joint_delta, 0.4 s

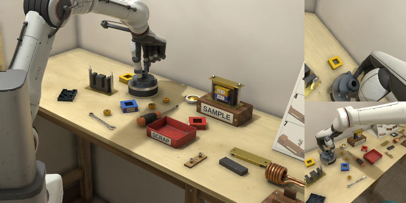R joints 36 25 86 2 37 -26, 666 -379 88, 1 0 -100, 90 -44 1, 27, tips 22 32 176, 22 100 178, 9 62 106, -14 57 94, -30 56 85. Torso joints 371. Base. Camera -1066 -263 799, 90 -8 -43, -8 -100 1

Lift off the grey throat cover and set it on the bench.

R500500500500500500490t499507500i499493500m500500500r500500500l500500500 B500500500
